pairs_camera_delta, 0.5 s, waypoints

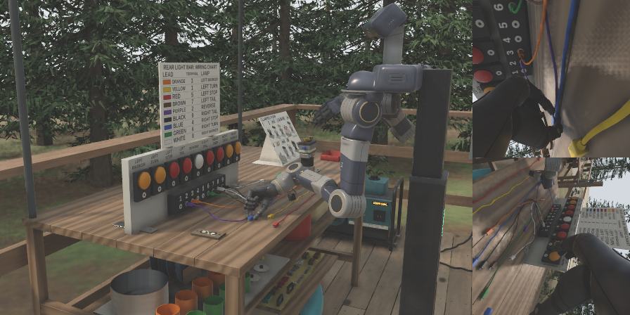R 408 -169 2154, -63 62 46, -46 18 -87, 96, tips 15 -12 123, 21 106 124, 4 106 125, -13 107 122, -28 104 102. L 57 214 1657, -37 74 -56, 89 10 -45, 5, tips 15 -32 124, 15 -61 125, 6 -43 74, -10 -40 66, -22 -39 60. Base. Camera 556, 0 -98 -20

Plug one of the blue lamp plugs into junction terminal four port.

R: position x=+0 y=+0 z=+0 rotation rx=+0.1 ry=+0.0 rz=-0.1 thumb thumb_x=+0 thumb_y=+0 thumb_z=+0 index index_x=+0 index_y=+0 index_z=+0 ring ring_x=+0 ring_y=+0 ring_z=+0 | L: position x=-1 y=+1 z=+0 rotation rx=+0.1 ry=+0.0 rz=-0.1 grip=-5 thumb thumb_x=+1 thumb_y=-14 thumb_z=-4 index index_x=+2 index_y=+13 index_z=-3 middle middle_x=+0 middle_y=+0 middle_z=-3 ring ring_x=+0 ring_y=+0 ring_z=-3 little little_x=+1 little_y=+0 little_z=-3 | base forward=+0 left=+0 turn_left=+0.0
